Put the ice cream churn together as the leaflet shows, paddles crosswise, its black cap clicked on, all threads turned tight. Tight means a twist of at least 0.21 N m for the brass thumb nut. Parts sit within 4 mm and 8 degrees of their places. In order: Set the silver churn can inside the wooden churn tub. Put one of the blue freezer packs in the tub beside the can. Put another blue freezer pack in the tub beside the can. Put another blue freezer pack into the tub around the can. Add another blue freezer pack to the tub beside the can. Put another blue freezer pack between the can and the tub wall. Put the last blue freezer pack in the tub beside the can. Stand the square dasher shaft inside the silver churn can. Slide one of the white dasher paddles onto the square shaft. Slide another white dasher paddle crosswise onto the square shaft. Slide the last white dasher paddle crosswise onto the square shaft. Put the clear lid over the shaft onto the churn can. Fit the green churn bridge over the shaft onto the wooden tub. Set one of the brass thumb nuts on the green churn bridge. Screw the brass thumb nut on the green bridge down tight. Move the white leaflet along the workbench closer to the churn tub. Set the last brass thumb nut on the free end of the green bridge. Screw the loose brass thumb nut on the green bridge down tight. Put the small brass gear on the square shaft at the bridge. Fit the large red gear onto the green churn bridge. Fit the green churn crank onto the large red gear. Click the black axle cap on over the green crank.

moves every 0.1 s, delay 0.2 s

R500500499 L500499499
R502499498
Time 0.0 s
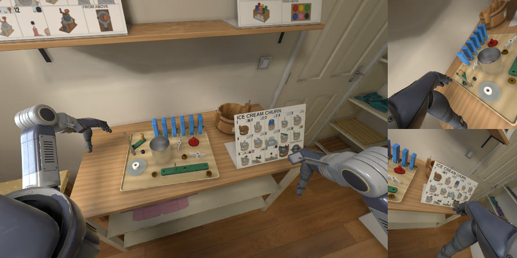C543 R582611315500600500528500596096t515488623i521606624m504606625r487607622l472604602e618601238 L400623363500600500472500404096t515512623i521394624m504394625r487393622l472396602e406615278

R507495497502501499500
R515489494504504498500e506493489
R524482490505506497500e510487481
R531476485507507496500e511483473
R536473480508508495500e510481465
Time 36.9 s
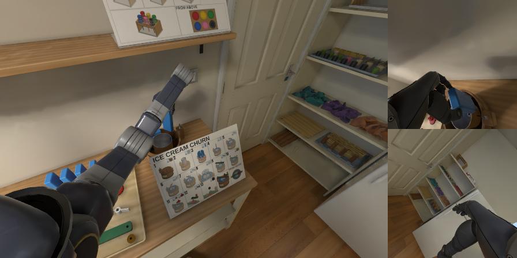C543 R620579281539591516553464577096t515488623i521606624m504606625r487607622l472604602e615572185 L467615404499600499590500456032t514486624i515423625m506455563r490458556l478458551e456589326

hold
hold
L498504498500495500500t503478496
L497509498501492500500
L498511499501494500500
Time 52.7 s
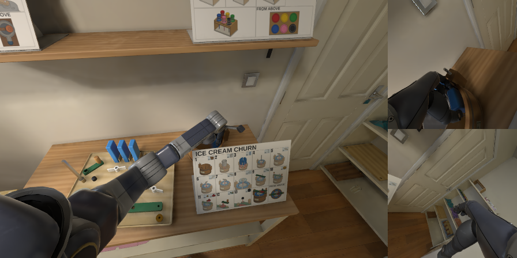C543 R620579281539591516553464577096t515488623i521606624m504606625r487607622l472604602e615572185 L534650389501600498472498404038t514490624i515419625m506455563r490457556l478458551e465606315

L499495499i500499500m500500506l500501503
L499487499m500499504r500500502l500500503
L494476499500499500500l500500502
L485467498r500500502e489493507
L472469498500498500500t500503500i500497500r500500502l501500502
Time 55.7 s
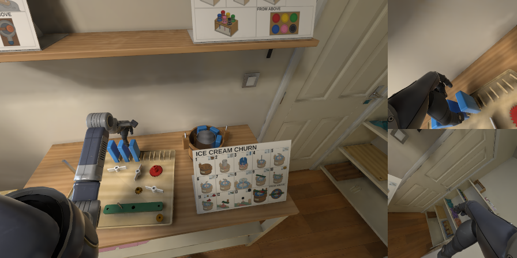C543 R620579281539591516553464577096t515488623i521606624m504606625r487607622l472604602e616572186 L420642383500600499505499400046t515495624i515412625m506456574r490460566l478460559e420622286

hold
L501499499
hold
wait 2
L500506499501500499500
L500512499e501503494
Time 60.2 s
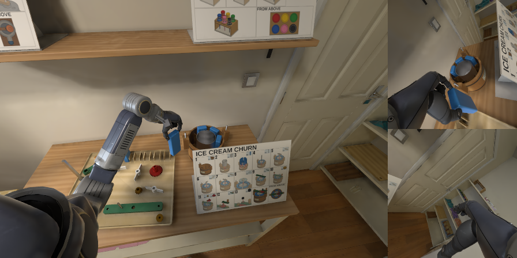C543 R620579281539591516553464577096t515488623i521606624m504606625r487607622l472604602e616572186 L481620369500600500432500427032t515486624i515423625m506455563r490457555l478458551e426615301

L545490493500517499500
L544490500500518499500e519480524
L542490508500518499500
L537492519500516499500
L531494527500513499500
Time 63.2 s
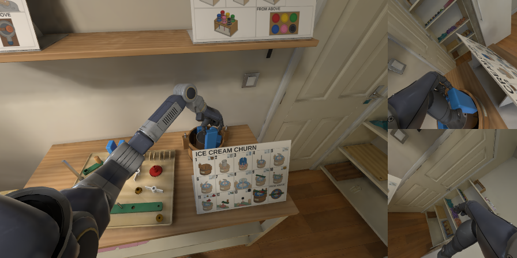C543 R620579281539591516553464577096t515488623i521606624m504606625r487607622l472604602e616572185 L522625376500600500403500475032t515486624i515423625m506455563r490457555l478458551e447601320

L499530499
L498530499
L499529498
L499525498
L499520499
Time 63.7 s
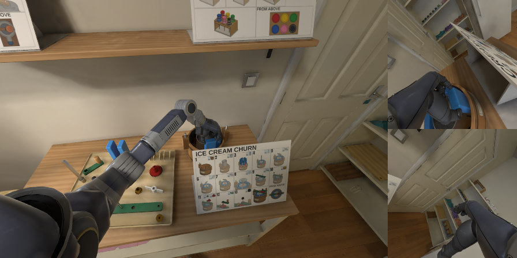C543 R620579281539591516553464577096t515488623i521606624m504606625r487607622l472604602e616572185 L522642376500600499403500475032t515486624i515423625m506455563r490457555l478458551e447607316

L499513499
L499508499t502483498i502517498
L499502499t500494500i500506500
L499498499t500501500i500499500
Lt500502500i500498500
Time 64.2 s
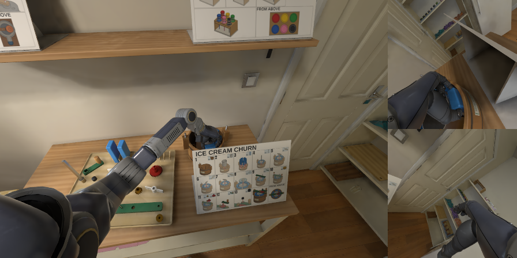C543 R620579281539591516553464577096t515488623i521606624m504606625r487607622l472604602e616572185 L522651376501600500403500475032t515486624i515423625m506455563r490457555l478458551e448610313

Lt500503500i500497500
Lt500504500i500497500
Lt500504500i500495500m500501505r500502504l500502504
Lm500502507r500501503l500501503
Lt500501500m500501507r500502506l501502506
L498494499m500500506l500500503
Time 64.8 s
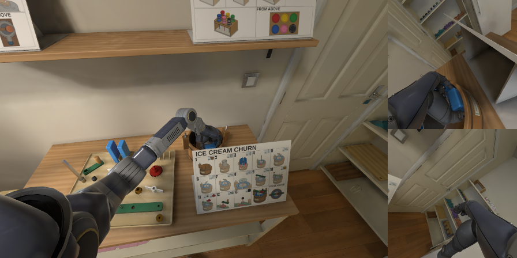C543 R620579281539591516553464577096t515488623i521606624m504606625r487607622l472604602e616572185 L522650376500600500403500475040t515491624i515417625m506456564r490457556l478459552e448610313

L498486499l500500503
L494476499500499500500m500500503r500500502l500500502
L487467497500496500500t500501500i500498500r500500502
L473470496500491500500t500502500i500497500r500500502e479500497
L458482494500486500500t500502500i500497500r500500502l501500501
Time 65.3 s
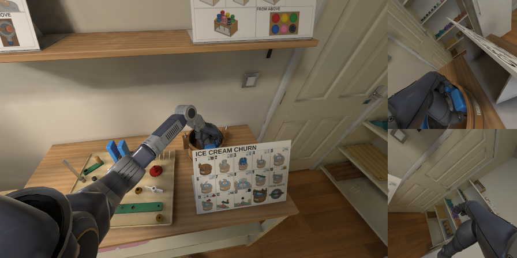C543 R620579281539591516553464577096t515488623i521606624m504606625r487607622l472604602e615572185 L521645376500600500403500475041t515492624i515415626m506457574r490459563l478460558e447609314

L450493493500483500500r500500502
L449498493500482500500t500501500
L449501493499482500500l500501501
L449502493499482500500
L449502493499482501500
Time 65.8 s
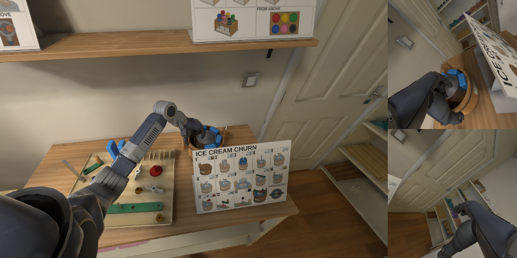C543 R620579281539591516553464577096t515488623i521606624m504606625r487607622l472604602e616572185 L499635374501600501413501450045t515494624i515412626m506457574r490460566l479460559e434615305

L449501493500482501500e487511475
L449501493500482501500e489510475
L449501493500482500500e493509476
L450501493499482500500
L450501493499482501500
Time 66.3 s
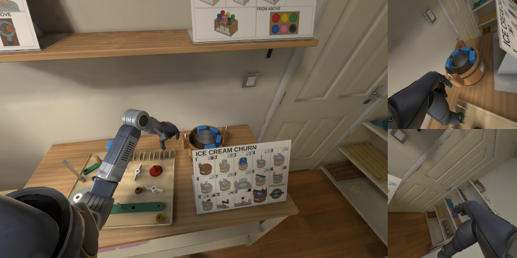C543 R620579281539591516553464577096t515488623i521606624m504606625r487607622l472604602e616572186 L471636370500600501436501423045t515495624i515412626m506457574r490460566l479461560e426623290

L449501495500482501500
L449501497500483500500
L449501501500483500500
L448501507500483501500
L448501514500483501500e487492505
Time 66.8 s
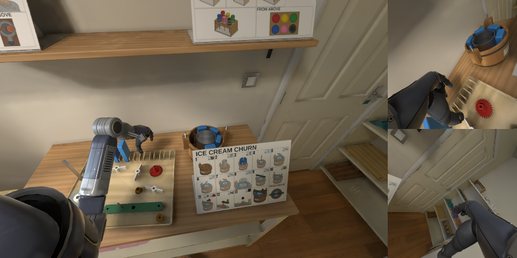C543 R620579281539591516553464577096t515488623i521606624m504606625r487607622l472604602e616572186 L443637368501600500466500406045t515495624i515412626m506457574r490460566l479461560e425627279

L451501520500485500500e484488510
L454502522500486500500e485487514
L458503523500487501500
L469505518501491501500
L483509510501495500500
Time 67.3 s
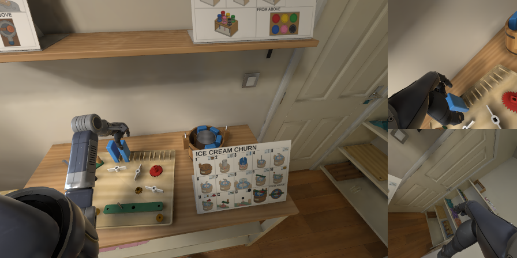C543 R620579281539591516553464577096t515488623i521606624m504606625r487607622l472604602e616572186 L416638376501600500496500400045t515495624i515412626m506457574r490460566l479461560e418622282

L494509503
L499504500
hold
hold
hold
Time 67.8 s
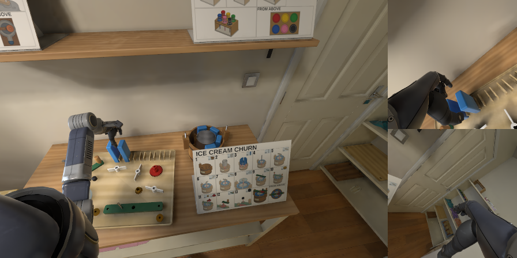C543 R620579281539591516553464577096t515488623i521606624m504606625r487607622l472604602e616572186 L406642382501600500505500400045t515495624i515412626m506457574r490460566l479461560e417620285

hold
hold
L501499499
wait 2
L500501499
L501506500
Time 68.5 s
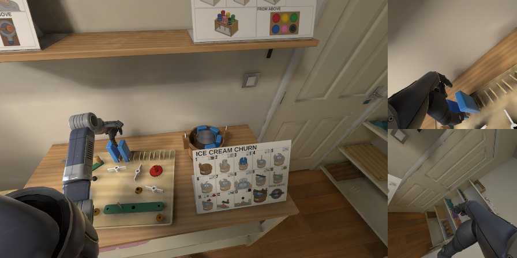C543 R620579281539591516553464577096t515488623i521606624m504606625r487607622l472604602e616572186 L407642382500600500505500400045t515495624i515412626m506457574r490460566l479461560e417620285

L501512500
L501515500
L500516500500499501500
L500515499
L500512498500500500500t500496500i500503500
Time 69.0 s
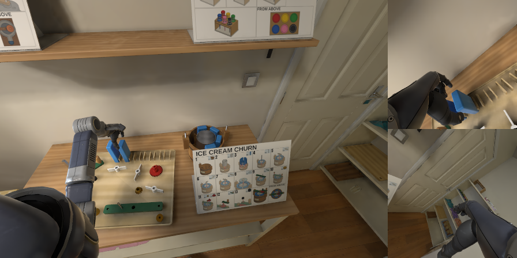C543 R620579281539591516553464577096t515488623i521606624m504606625r487607622l472604602e616572186 L407647382500600500505500400045t515495624i515412626m506457574r490460566l479461560e418621284

L500507499t500495500i500504500
Li500504500
Lt500496500i500504500
Lt500496500i500504500
Lt500496500i500505500
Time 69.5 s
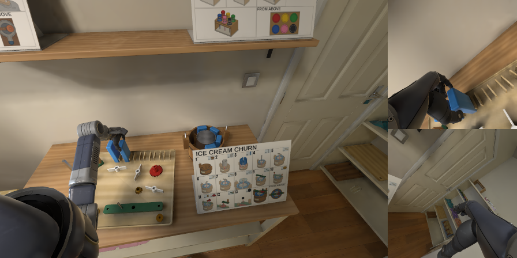C543 R620579281539591516553464577096t515488623i521606624m504606625r487607622l472604602e616572186 L407652382500600500506500400039t515490624i515416626m506457574r490460566l479461560e420623283

Lt500497500i500505500
Lt500502500i500505500
Lt500497500
Lt501488499i501511499m500500498r500500498l500499498
Lt501478497i502518497m500500497r500500497l501500497
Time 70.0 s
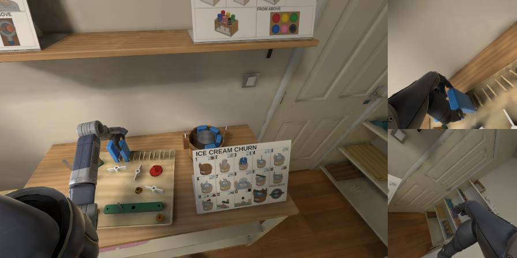C543 R620579281539591516553464577096t515488623i521606624m504606625r487607622l472604602e616572186 L407652382500600500506500400034t515489624i515422626m506457574r490460566l479461560e420623283

Lt501477496i502520496m500500497l501500497
Lt502476496i503523495m500500497r500500497l501499497
L499498499m500500497r500500497l501500497
L499492499m500500497r500500497l500500498
L500482499m500500497r500500497l500500498
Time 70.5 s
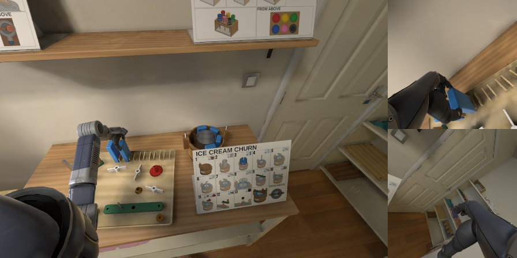C543 R620579281539591516553464577096t515488623i521606624m504606625r487607622l472604602e616572186 L407652382500600500506500400031t515486624i515423626m506457570r490460562l479460556e420623283

L502468500
L505458501m500500497r500499497l500499498
L518459505500502500500e491486516
L532465511500504500500m500500497l500499498e495485519
L541475514500504500500m500499498r499499499e502488521
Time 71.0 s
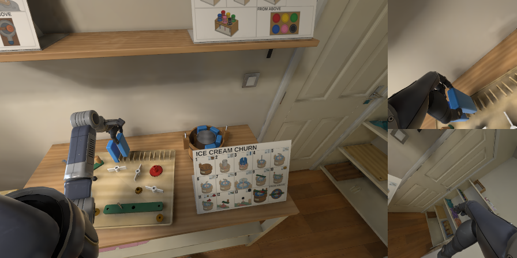C543 R620579281539591516553464577096t515488623i521606624m504606625r487607622l472604602e616572186 L409637383500600500506500400031t515486624i516423626m506457566r490459558l479460553e418620287

L546483516500504500500
L547487517500505500500
L547488517500505499500m500499499r500499499l500499499
L547488516500505499500
L547488516500505500500
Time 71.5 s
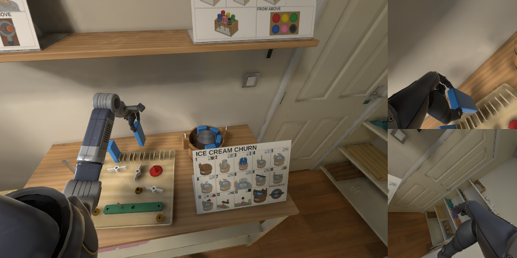C543 R620579281539591516553464577096t515488623i521606624m504606625r487607622l472604602e616572186 L433627392499600500497500400031t515486624i516423626m506456563r490458557l478459551e419613298

L547489516501505500500
L547489517501505500500e516484523
L547488517500505500500e518481524
L547488516500505500500e522481523
L548488515501505499500e524482521
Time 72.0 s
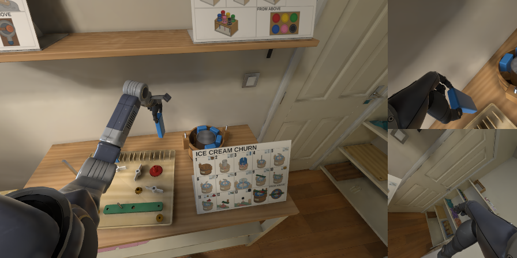C543 R620579281539591516553464577096t515488623i521606624m504606625r487607622l472604602e616572185 L460621402499600499487499401032t515486624i516423626m506455562r490458556l478458550e427606311

L548488512501505499500e525482519
L549488504501505500500e525485515
L548489495501504500500e524490510
L542491484500504500500e518497504
L534494476500504500500e511503500
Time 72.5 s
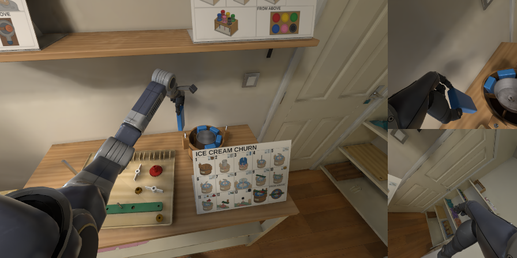C543 R620579281539591516553464577096t515488623i521606624m504606625r487607622l472604602e616572185 L487615408500600500478500403032t515486624i516423626m506455562r490458556l478458550e440596322

L521500479
L511505487
L504505494
L500502498500501500500
hold
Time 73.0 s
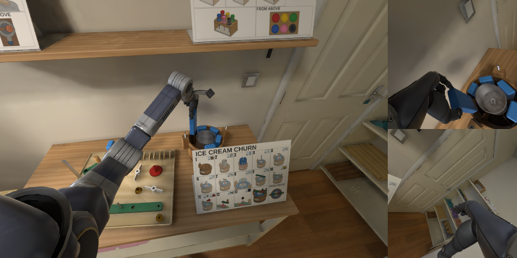C543 R620579281539591516553464577096t515488623i521606624m504606625r487607622l472604602e616572185 L501615399499600500474500403032t515486625i516423626m506455562r490458556l478458550e446598322

L498499499
hold
hold
L499499499
Lt503477496r500499500
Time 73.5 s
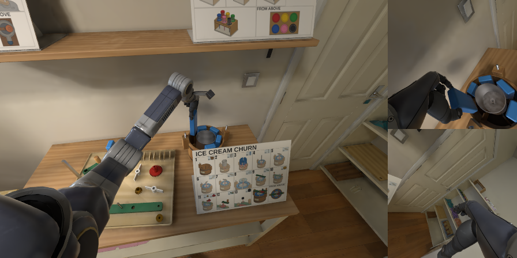C543 R620579281539591516553464577096t515488623i521606624m504606625r487607622l472604602e616572185 L501616399499600500473500404032t515486625i516423626m506455562r490458556l478458550e446598321

hold
L498499499
hold
hold
hold
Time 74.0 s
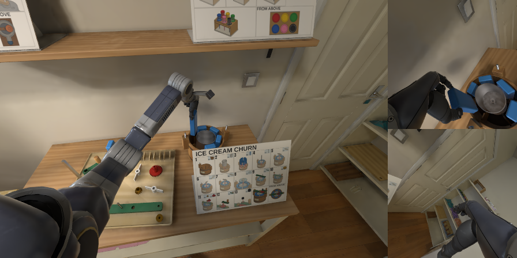C543 R620579281539591516553464577096t515488623i521606624m504606625r487607622l472604602e616572185 L500616399499600500473500404032t516486625i516423626m506455562r490457556l478458550e446598321

L500504497500501501500
L500509496500502502500
L499511497501501502500
L499510499
L499511499500500500500
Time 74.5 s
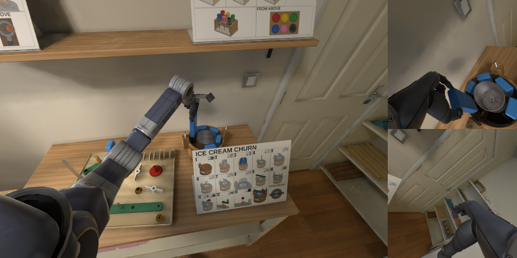C543 R620579281539591516553464577096t515488623i521606624m504606625r487607622l472604602e616572185 L501619398497600500471499404032t516486625i516423626m506455562r490457556l478458550e446599321

L499513499
L499519499
L499526499
L498530499
L498530499
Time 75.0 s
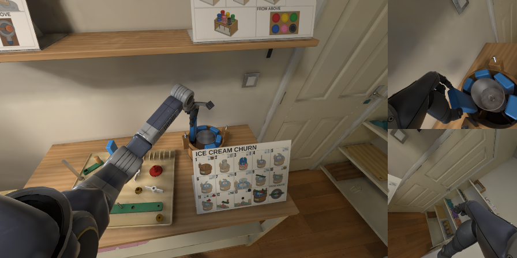C543 R620579281539591516553464577096t515488623i521606624m504606625r487607622l472604602e616572185 L501628399497600500471499404032t517486625i516423626m506455562r490457556l478458550e446603318

L498530499
L499529499
L499525498e499506495
L499519499
L499512499
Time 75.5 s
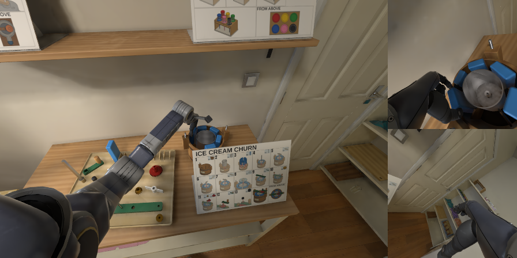C543 R620579281539591516553464577096t515488623i521606624m504606625r487607622l472604602e616572185 L500645399497600500471499404032t517486625i516423626m506455562r490457556l478458550e446610313

L499508499t500482497i501517497
L499502499t500494499i500506499
L499498498t500501500i500499500
Lt500502500i500498500
Lt500503500i500497500
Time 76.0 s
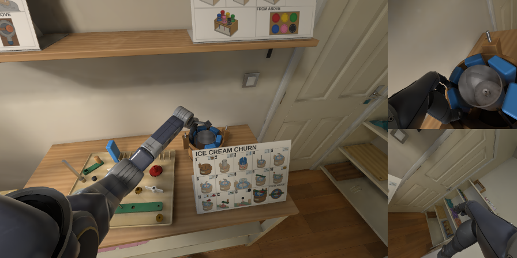C543 R620579281539591516553464577096t515488623i521606624m504606625r487607622l472604602e616572185 L500650399497600500471499404033t516487624i515422626m506455562r490457556l478458550e446611312

Lt500504500i500496500
Lt499505500i500495500m500501505r500502504l500502504
Lt499502500m500502507r500501503l500501503
Lm500501508r500502507l501502505
L499495500m500500506r500501504
L499487499m500500504r500500504l500500502
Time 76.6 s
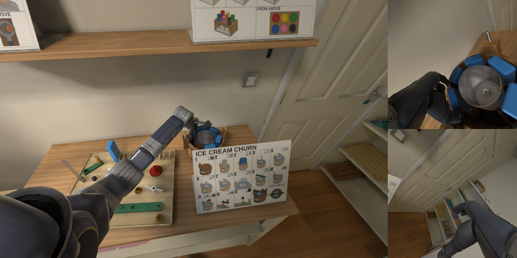C543 R620579281539591516553464577096t515488623i521606624m504606625r487607622l472604602e616572185 L500650399497600500472499404041t516492625i515416626m506456567r490458559l478460553e446611312

L498474499m500500503r500500502l500500502
L496461499r500500502
L485459497500499500500t500503500i500497500r500500502
L467469494500497500500r500500502l500500502
L453482491500496499500r500501501e474503491
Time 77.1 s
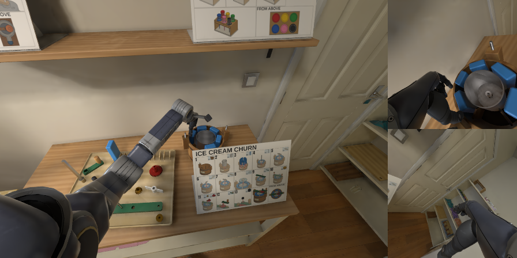C543 R620579281539591516553464577096t515488623i521606624m504606625r487607622l472604602e616572185 L500639399497600500472500404041t515492624i515415626m506457574r490459564l478461557e445608314

L447494490499495499500
L445502490499495500500l501500501
L445504491500495500500
L446504491500495500500
L447504490500495500500
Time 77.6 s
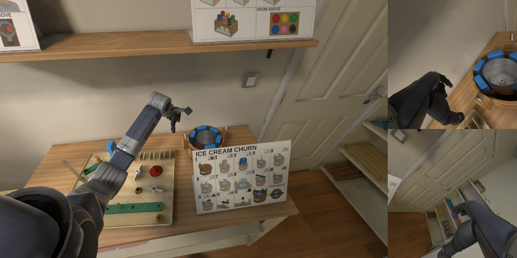C543 R620579281539591516553464577096t515488623i521606624m504606625r487607622l472604602e616572185 L476631395498600500479500402045t515495625i515412626m506457574r490460566l478461559e433612308

L446504490500495500500
L446504490499495499500e482505483
L446504490499495499500e483503484
L446504491500495500500e486503484
L446504491500495500500
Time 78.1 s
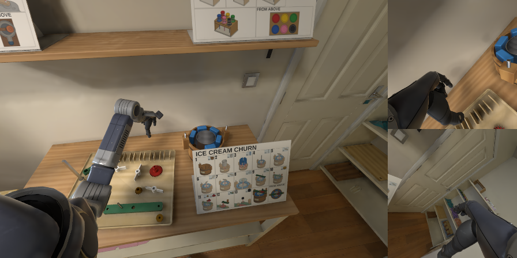C543 R620579281539591516553464577096t515488623i521606624m504606625r487607622l472604602e616572186 L446634390499600500489500401045t515495624i515412626m506457574r490460566l479461560e423617297

L446504490500495500500
L447504490500495500500
L447504490500495500500
L447505490500495500500
L450506491500495500500
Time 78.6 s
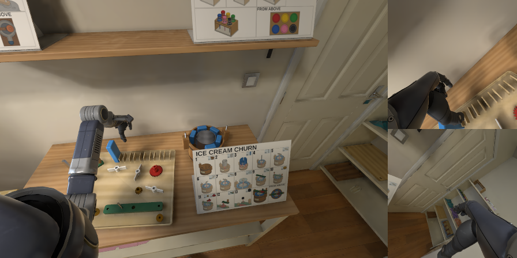C543 R620579281539591516553464577096t515488623i521606624m504606625r487607622l472604602e616572186 L416636385499600500498500400045t515495624i515412626m506457574r490460566l479461560e417618289

L461508493500496500500e490495494
L478511495
L491509497
L498504498
L500500499
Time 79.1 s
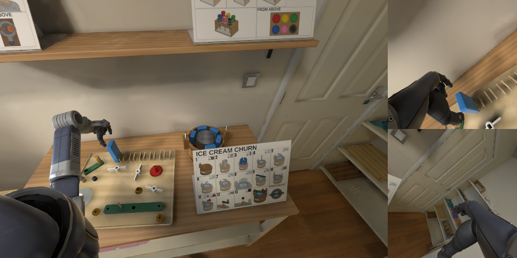C543 R620579281539591516553464577096t515488623i521606624m504606625r487607622l472604602e616572186 L394641381500600500506500400045t515495624i515412626m506457574r490460566l479461560e412616286

hold
hold
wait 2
L501499499
hold
hold
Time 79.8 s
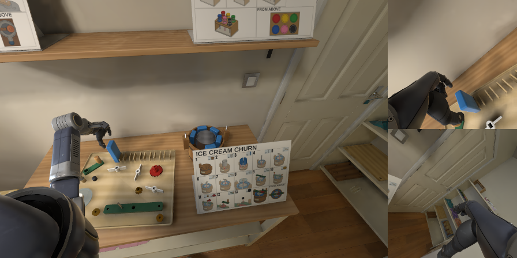C543 R620579281539591516553464577096t515488623i521606624m504606625r487607622l472604602e616572186 L393642381500600500506500400045t515495624i515412626m506457574r490460566l479461560e412617285

hold
L501506500501499500500
L501512501
L501515500500499499500
L500516500
L500516499
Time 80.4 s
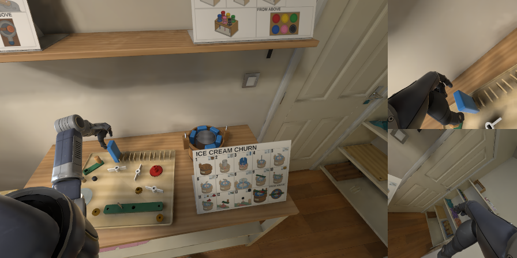C543 R620579281539591516553464577096t515488623i521606624m504606625r487607622l472604602e616572186 L393645381500600500507500400045t515495624i515412626m506457574r490460566l479461560e413618285

L500512499t500497500i500503500
L500506499t500496500i500504500
Lt500496500i500504500
Lt500496500i500504500
Lt500496500i500504500
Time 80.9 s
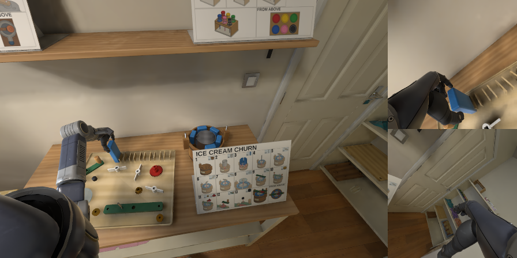C543 R620579281539591516553464577096t515488623i521606624m504606625r487607622l472604602e616572186 L393652382501600500507500400042t515493624i515415626m506457574r490460566l479461560e415619284

L500500499i500505500
Lt500497500i500505500
Lt500497500i500505500
Lt499500500i500501500
Lt500492499i500509499m500500499r500500499l500500499
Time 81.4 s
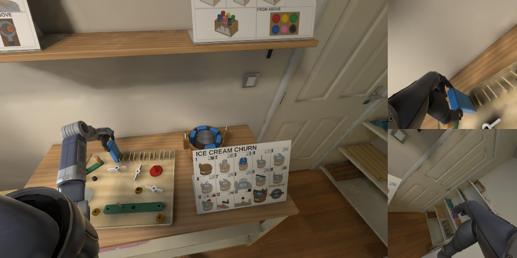C543 R620579281539591516553464577096t515488623i521606624m504606625r487607622l472604602e616572186 L394652382501600500507500400034t515488625i515421626m506457574r490460566l479461560e415620284

Lt501483498i501517497m500500497r500500497l500500497
Lt501478497i502522496
Lm500500497r500500497l501500497
L500498499t502477496i503523495m500500497r500500497l501499498
L500491499m500500497r500500497l501499498
L500482499m500500497r500500497l500500498
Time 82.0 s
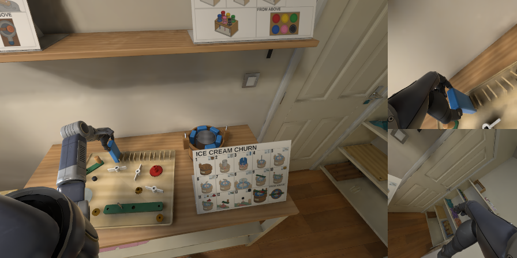C543 R620579281539591516553464577096t515488623i521606624m504606625r487607622l472604602e616572186 L394652382501600500507500400031t515486624i515423625m506456570r490460562l479461556e415620284

L500469499
L504459498500499500500t501477496m500500497r500499497l500500498
L518458496500497500500
L532464494500494500500m500500497l500499498e501499503
L543474493500493500500e506504502
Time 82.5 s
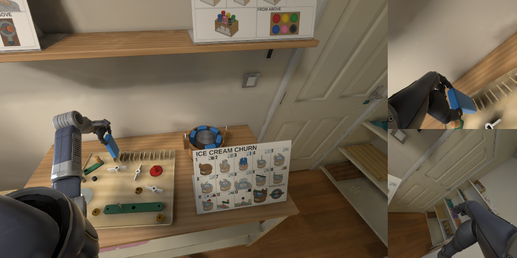C543 R620579281539591516553464577096t515488623i521606624m504606625r487607622l472604602e616572186 L395638381500600500509500400031t515486624i515423625m506456566r491460558l479460553e413617286

L548482493500492500500m500499498r499499499e511506504
L550487492500491500500
L550488492500491500500
L549488492499492500500r500498499l500499499
L549488492499492500500
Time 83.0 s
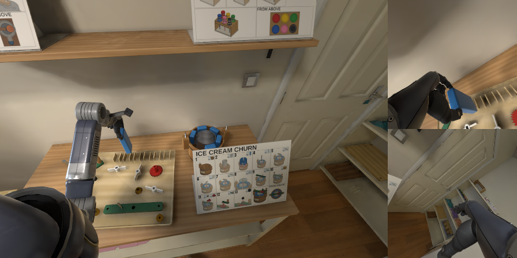C543 R620579281539591516553464577096t515488623i521606624m504606625r487607622l472604602e616572186 L420626378500600501524501403032t515486624i515423625m506455563r490459557l478459552e417619288

L550488492500492499500
L550488492500491499500e514495519
L549488492499491500500e514491523
L549488492499492500500e519490525
L549488492500492500500e523490525
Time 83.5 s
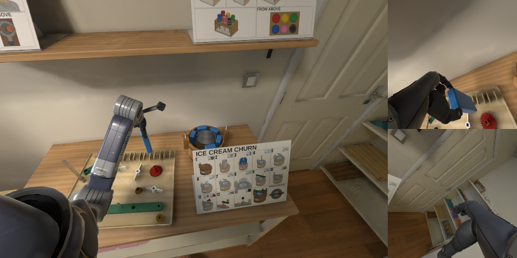C543 R620579281539591516553464577096t515488623i521606624m504606625r487607622l472604602e616572186 L447620374500600501539501408032t515486624i515423625m506455563r490457556l478458551e426619296

L547488492500492500500e525488525
L539490493500493500500e518486522
L530492495500495499500e491469526
L524493496500496499500e472449531
L520494496499495500500e479445530
